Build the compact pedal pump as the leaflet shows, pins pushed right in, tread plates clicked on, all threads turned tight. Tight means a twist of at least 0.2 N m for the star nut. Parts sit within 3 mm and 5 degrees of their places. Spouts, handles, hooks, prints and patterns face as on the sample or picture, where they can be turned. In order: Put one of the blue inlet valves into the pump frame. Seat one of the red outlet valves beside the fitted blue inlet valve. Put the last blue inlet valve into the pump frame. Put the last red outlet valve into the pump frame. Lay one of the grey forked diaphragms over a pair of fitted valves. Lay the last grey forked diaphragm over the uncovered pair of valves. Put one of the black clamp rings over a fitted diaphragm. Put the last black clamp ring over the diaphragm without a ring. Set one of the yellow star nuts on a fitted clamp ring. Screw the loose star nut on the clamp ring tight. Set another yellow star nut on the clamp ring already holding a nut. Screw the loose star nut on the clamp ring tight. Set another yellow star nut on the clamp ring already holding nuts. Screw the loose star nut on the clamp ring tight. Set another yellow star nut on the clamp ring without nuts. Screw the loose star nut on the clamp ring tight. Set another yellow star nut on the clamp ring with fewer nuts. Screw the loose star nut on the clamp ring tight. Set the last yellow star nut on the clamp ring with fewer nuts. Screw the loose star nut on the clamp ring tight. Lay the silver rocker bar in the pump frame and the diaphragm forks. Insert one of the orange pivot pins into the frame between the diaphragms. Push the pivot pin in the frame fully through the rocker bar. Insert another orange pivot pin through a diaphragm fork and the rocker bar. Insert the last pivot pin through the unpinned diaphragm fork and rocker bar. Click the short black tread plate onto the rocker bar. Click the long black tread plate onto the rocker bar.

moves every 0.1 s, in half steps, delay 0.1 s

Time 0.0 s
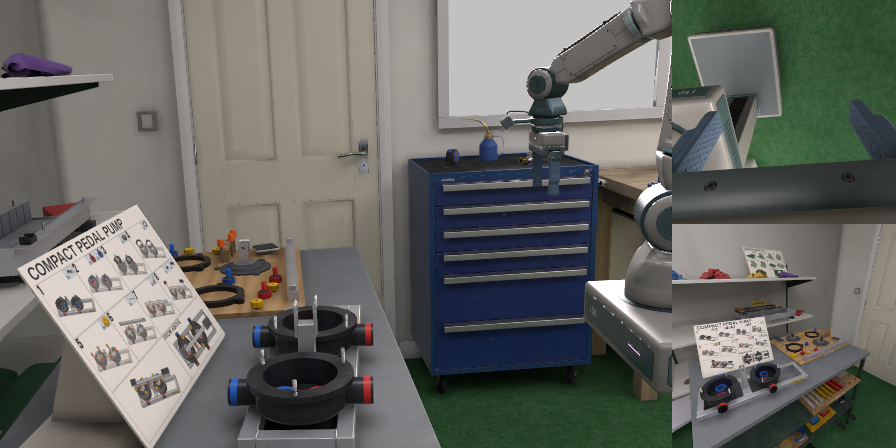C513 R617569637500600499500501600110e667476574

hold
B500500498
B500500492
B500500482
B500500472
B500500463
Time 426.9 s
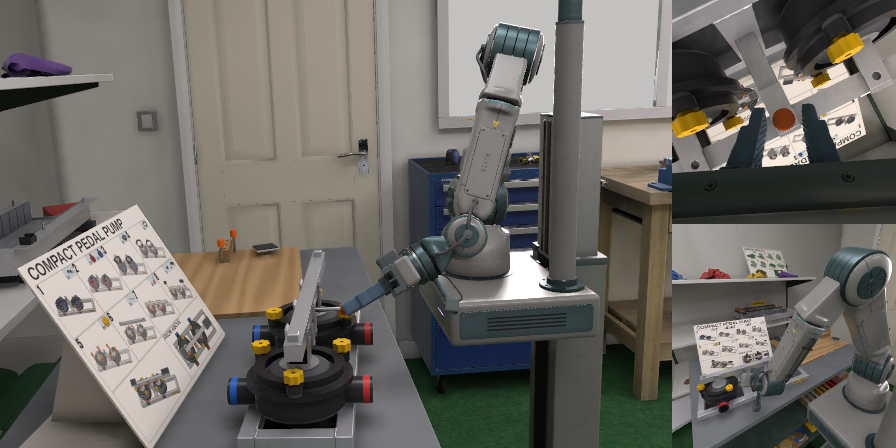C513 R501596530413547486496464407030e582494574

R526484505498500499500
R532478507492504491500
R525474507483512482508
R516472505478518473500
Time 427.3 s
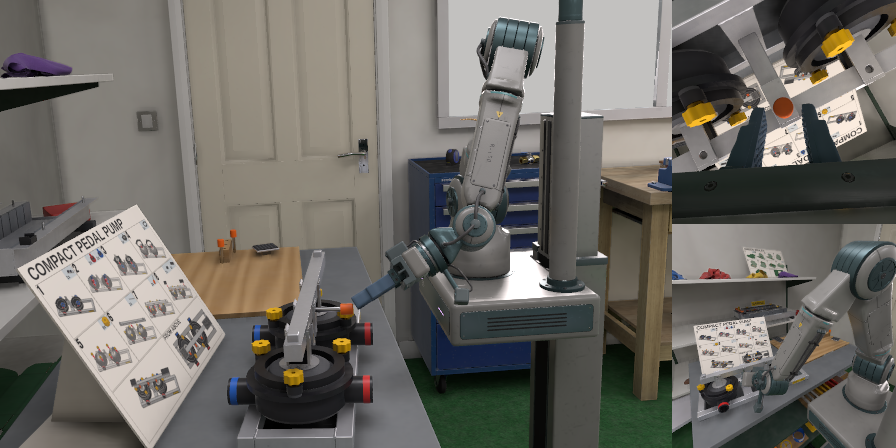C513 R506592531415551486490460409037e582489581

R508472503474524465518
R496474502472528464500
R488480503474530462520
R484484501475530463500
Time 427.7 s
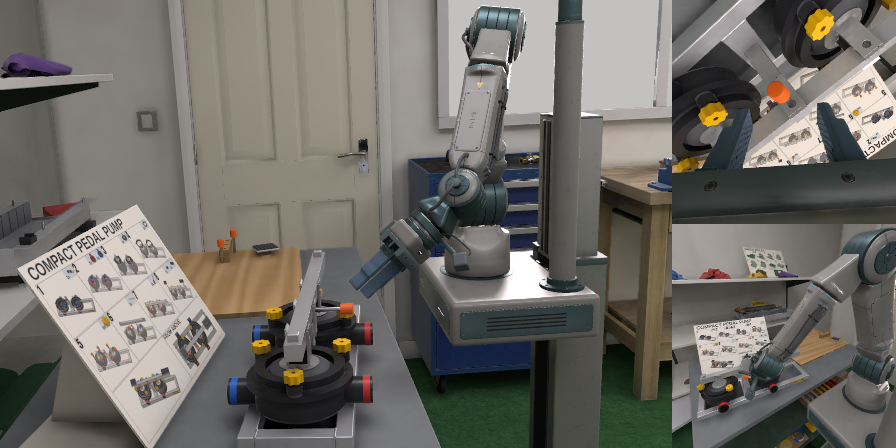C513 R507587531428568490463449422075e577483592

R482488501475532463518
R479492501477534465500
R480496500480536464513
R480496500482538464500
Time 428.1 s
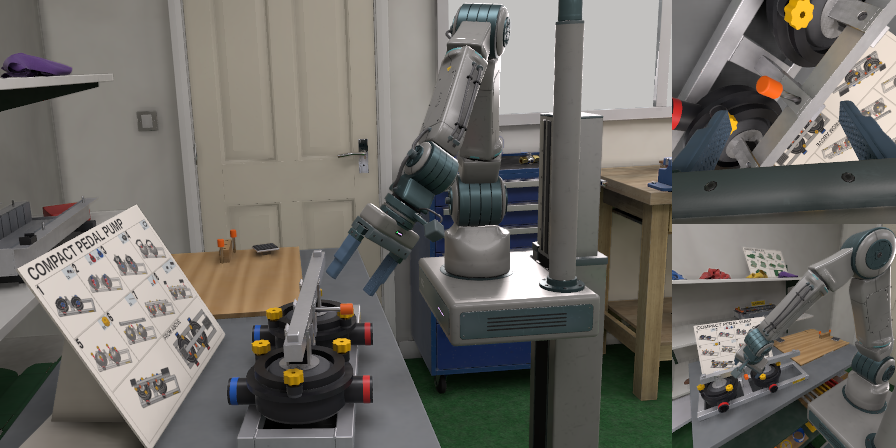C513 R503585531445583493434451443106e570482595

R479498501485540463504
R477500500487540465500
R477500500490540467500
R477502500491542468500
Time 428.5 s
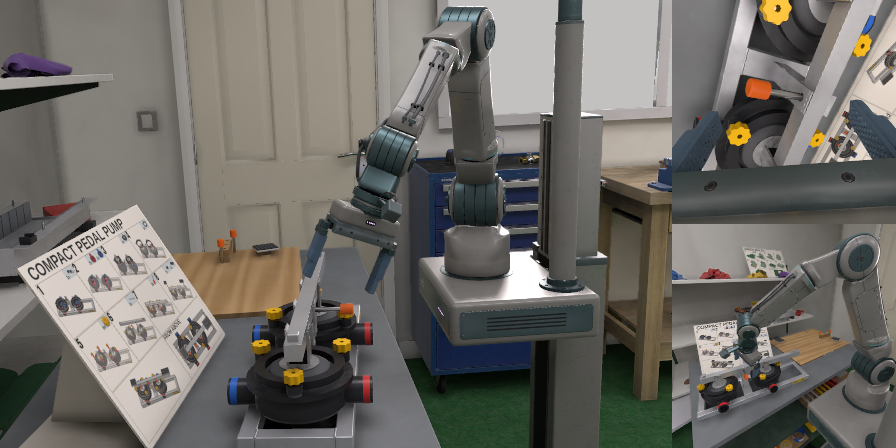C513 R498585531465594497411466470110e562484594

R476504502494542468500
R474506501496540469500
R477506500498534473500
R486508499499526482500
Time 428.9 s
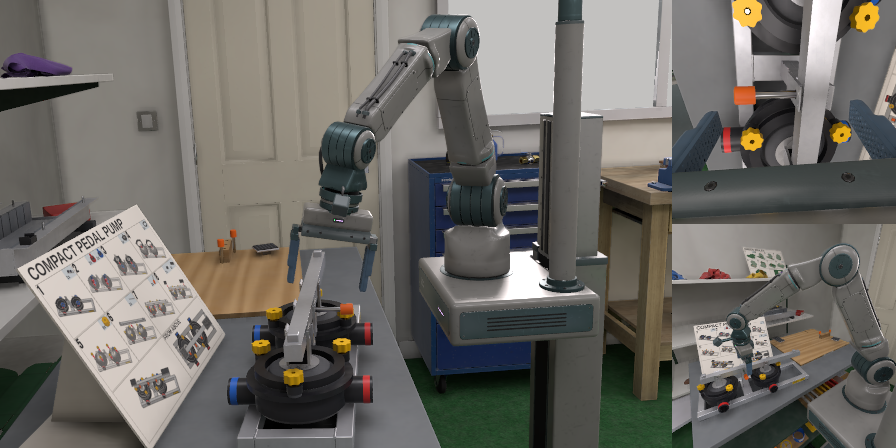C513 R493586531486599501401486498110e554488589

R493510500501518488500
hold
hold
R500500503498500499500
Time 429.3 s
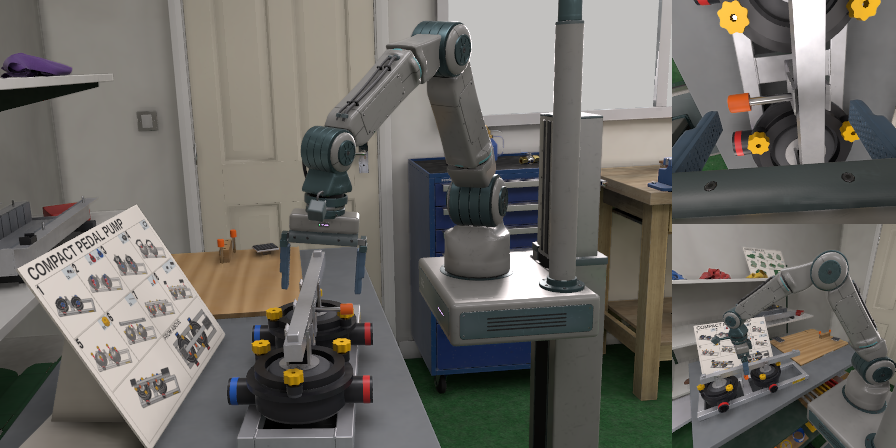C513 R492587530491600503401491506110e551490587

hold
hold
R501512498e504504491
R502524497499500502500
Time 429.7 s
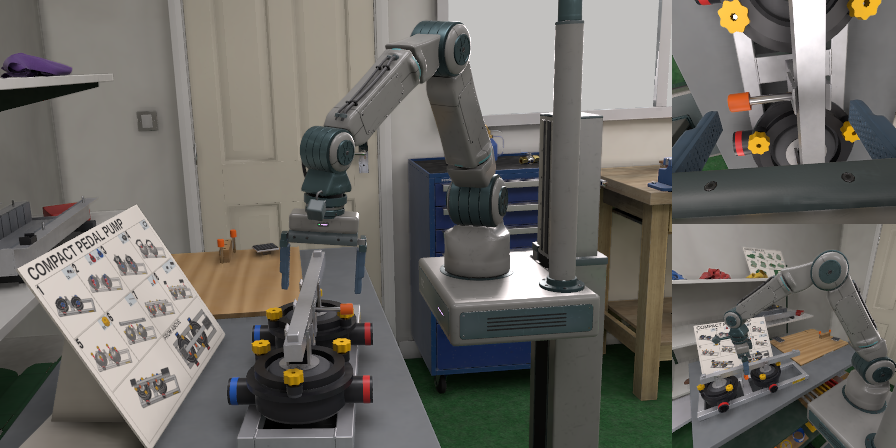C513 R492588531492600502401492506110e551490587

R502528497
R500524497
R500522500498498499500
R500520500
